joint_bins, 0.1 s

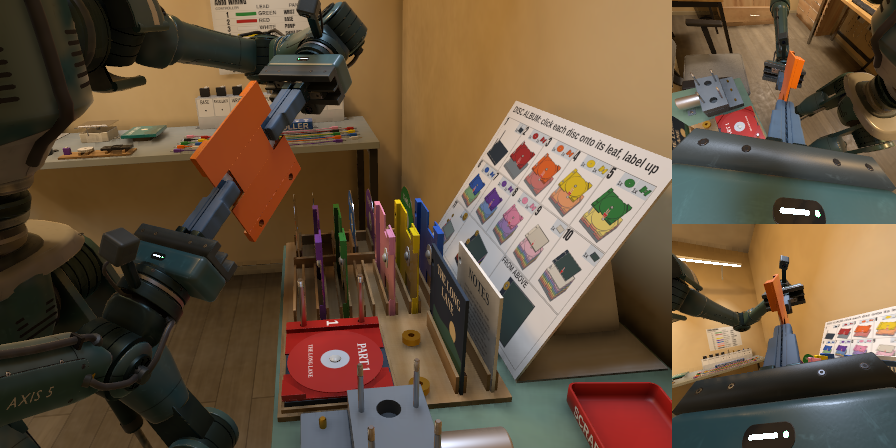R joints 62 36 -118 112 64 61 -18, 320 36 241, 21 84 51, 97 -24 0, 0. L joints 53 66 -51 119 131 -68 -62, 342 127 296, -21 -84 -50, -97 24 0, 1. Torso joints 405. Base. Camera 603 -435 421, -28 88 -39, 96 29 -5

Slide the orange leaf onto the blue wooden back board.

128 128 128 128 128 128 128 1 128 128 128 128 128 128 128 42 128 128 128 128
